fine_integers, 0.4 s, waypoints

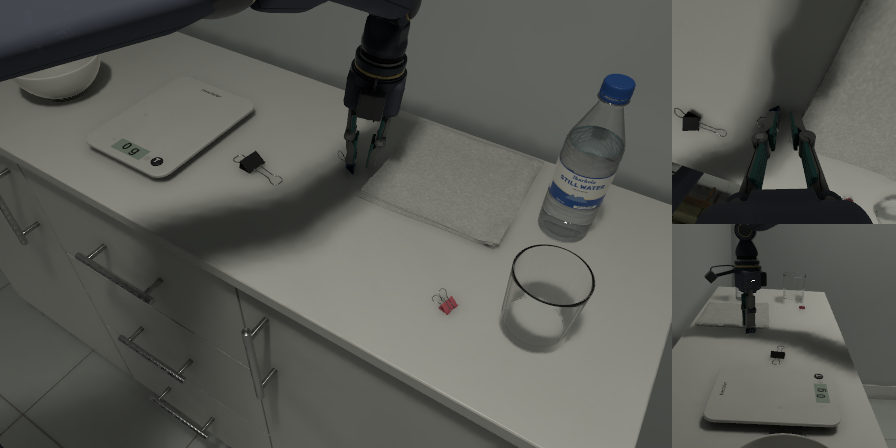R 592 210 831, -12 5 -99, 92 -37 -13, 17. Camera 435 -396 1329, 13 68 -72, 98 -20 -1
59172,20968,83078,-25072,-16993,1098,1699

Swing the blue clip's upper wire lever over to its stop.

58819,21245,83078,-24225,-16555,1958,1700
